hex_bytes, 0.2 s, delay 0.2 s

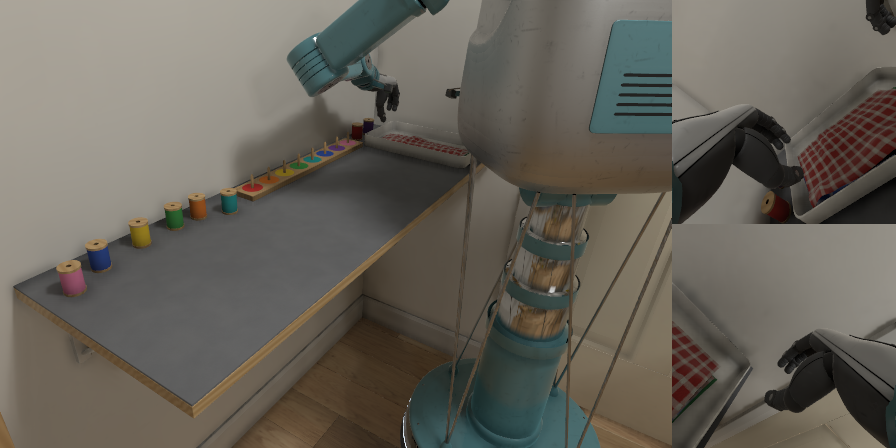R 429 362 1261, 26 94 22, 49 -33 81, 40, tips 15 19 124, 21 74 125, 4 74 125. L 154 362 1350, 19 94 29, -50 34 -80, 40, tips 15 -19 124, 21 -74 125, 4 -74 125. Base. Camera 461, 1 47 88, 100 -3 0

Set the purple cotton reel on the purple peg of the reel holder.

80080080080080080095C800800800800800800800800800800800800800800800954800800800800800800800800800800800800
